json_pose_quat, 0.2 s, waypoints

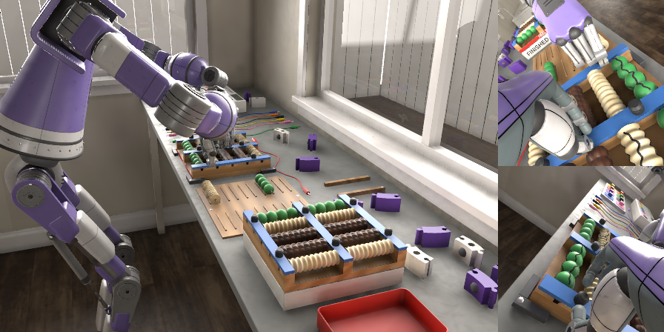R 354 -64 48, 0 7 -100, 1 100 7, 16, tips 17 25 106, 17 69 107, 6 44 74, -10 40 66. L 428 54 56, 0 -2 -100, 0 100 -2, 3, tips 15 -35 125, 21 -52 124, 4 -54 124, -12 -56 122. Base. Camera 35 -1387 611, 30 87 -39, 95 -32 -1
{"right": {"position": [0.354, -0.064, 0.048], "rotation": [0.000, -0.004, -0.999, -0.036], "gripper": 0.016, "thumb": [0.017, 0.025, 0.106], "index": [0.017, 0.069, 0.107], "middle": [0.006, 0.044, 0.074], "ring": [-0.010, 0.040, 0.066]}, "left": {"position": [0.428, 0.054, 0.056], "rotation": [0.002, -0.001, 1.000, -0.008], "gripper": 0.003, "thumb": [0.015, -0.035, 0.125], "index": [0.021, -0.052, 0.124], "middle": [0.004, -0.054, 0.124], "ring": [-0.012, -0.056, 0.122]}, "base": [0.000, 0.000, 0.000]}

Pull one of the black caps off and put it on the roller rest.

{"right": {"position": [0.356, -0.064, 0.048], "middle": [0.006, 0.043, 0.074]}, "left": {"position": [0.427, 0.058, 0.038], "rotation": [-0.001, 0.000, 1.000, -0.001], "gripper": 0.004, "thumb": [0.015, -0.039, 0.124], "index": [0.022, -0.060, 0.127], "middle": [0.003, -0.058, 0.126], "ring": [-0.012, -0.057, 0.122]}}
